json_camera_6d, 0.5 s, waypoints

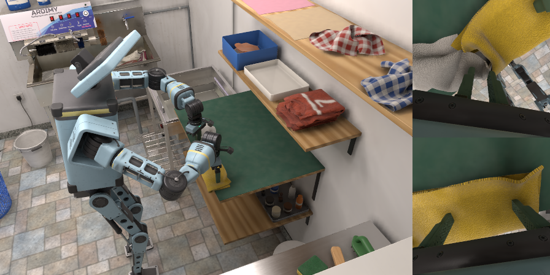R 38 169 1659, 6 76 64, 30 60 -74, 110. L -46 16 1780, 6 77 63, -58 54 -61, 25. Base. Camera 2092, -5 -77 -64
{"right": {"position": [0.038, 0.169, 1.659], "rotation": [0.953, -0.238, 0.190, 0.298, 0.600, -0.743], "gripper": 0.110}, "left": {"position": [-0.046, 0.016, 1.780], "rotation": [0.814, 0.330, -0.478, -0.578, 0.543, -0.609], "gripper": 0.025}, "base": [0.000, 0.000, 0.000]}

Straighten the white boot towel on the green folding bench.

{"right": {"position": [0.037, 0.172, 1.660], "rotation": [0.953, -0.234, 0.194, 0.298, 0.600, -0.743], "gripper": 0.110}, "left": {"position": [-0.047, 0.036, 1.791], "rotation": [0.814, 0.330, -0.477, -0.578, 0.543, -0.609], "gripper": 0.025}, "base": [0.000, 0.000, 0.000]}
